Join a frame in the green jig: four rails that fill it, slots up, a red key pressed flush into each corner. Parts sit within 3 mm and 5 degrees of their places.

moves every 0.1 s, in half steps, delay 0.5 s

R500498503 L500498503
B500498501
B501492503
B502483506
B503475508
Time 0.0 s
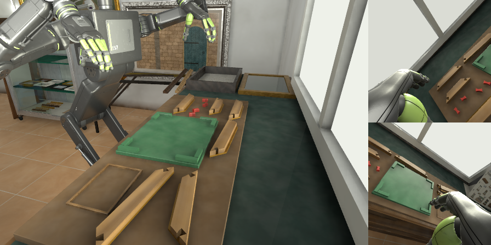C524 R433533427500600500585500447096t515488623i521606624m504606625r487607622l472604602e354531427 L516520495499600501415499552096t515512623i521394624m504394625r487393622l472396602e522489578

R494500494 B504467511
B505461513
B506454516
L497498500 B506450517
B507445519
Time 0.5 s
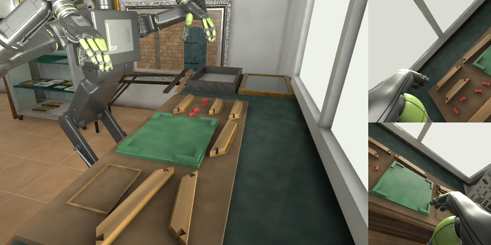C524 R433533422500600500586500448096t515488623i521606624m504606625r487607622l472604602e353531420 L515520492499600500414499550096t515512623i521394624m504394625r487393622l472396602e518489574

B508442520
B508441520
B508440521
B508440521
B507441520
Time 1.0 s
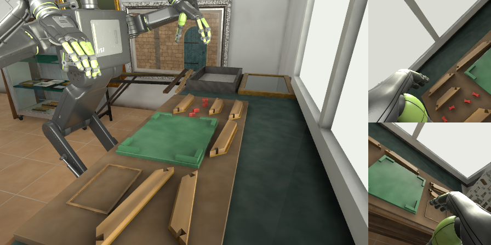C524 R430533400500600500589500453096t515488623i521606624m504606625r487607622l472604602e350531394 L507520474499600501411499545096t515512623i521394624m504394625r487393622l472396602e506489557

B507444519
B507449518
B506454516
B505459514
B504465512
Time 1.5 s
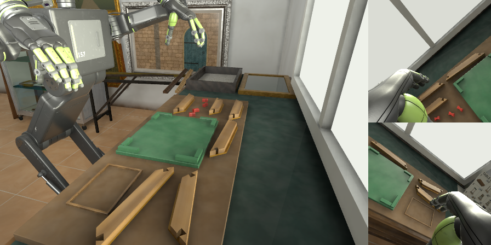C524 R428533371500600500592500460096t515488623i521606624m504606625r487607622l472604602e350531360 L500520451499600501408499538096t515512623i521394624m504394625r487393622l472396602e492489535

B503473509
B502481507
B501490504
hold
hold
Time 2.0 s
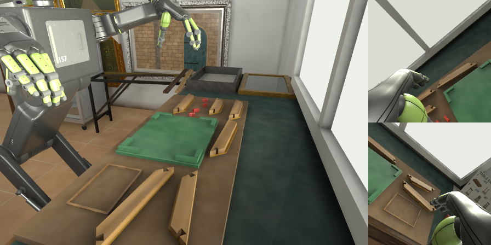C524 R429533350500600500594500466096t515488623i521606624m504606625r487607622l472604602e351530334 L496520434499600501405499533096t515512623i521394624m504394625r487393622l472396602e483489518

hold
hold
hold
hold
Li501500500r500505501
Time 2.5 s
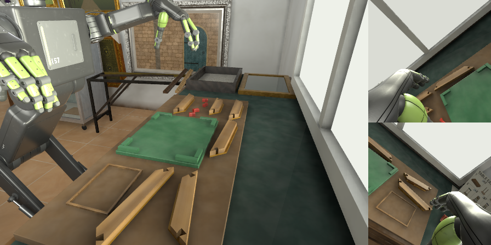C524 R429533346500600500595500467096t515488623i521606624m504606625r487607622l472604602e352530328 L495520431499600500405499531096t515512623i521394624m504394625r487393622l472396602e481489514

Lm501500500r500528499l501515506
R499496506 Li502500500m502500500r501560477l505546502
Lr502557452l507562477
Lr505530449l506545454
Ll504516459
